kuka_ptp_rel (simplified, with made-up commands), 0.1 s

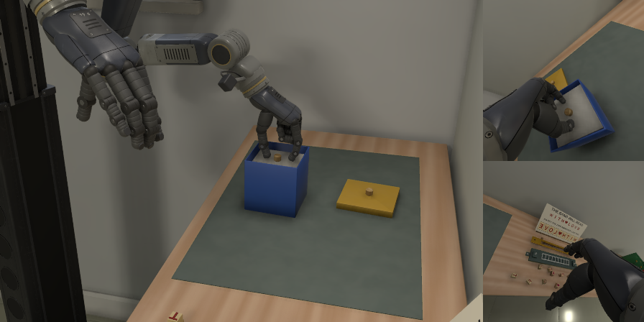R joints 59 57 -62 119 44 -98 34, 463 -240 357, 0 0 -100, 100 0 0, 96, tips 15 -12 123, 21 106 124, 4 106 125, -13 107 122, -28 104 102. L joints 4 -13 3 110 -7 -61 13, 403 254 113, 1 -2 -100, -95 -31 0, 23, tips 15 -20 125, 15 -72 125, 6 -45 70, -10 -41 62, -21 -38 56. Torso joints 750. Base. Camera 966 -708 625, -51 74 -43, 82 57 0

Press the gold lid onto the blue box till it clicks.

L: PTP_REL {A1 0.02, A2 0.39, A3 0.06, A4 0.82, A5 0.13, A6 -1.19, A7 -0.25}
L: GRIP(21.3)
L: SET_ring({ring_x 0.0, ring_y 0.1, ring_z 1.1})
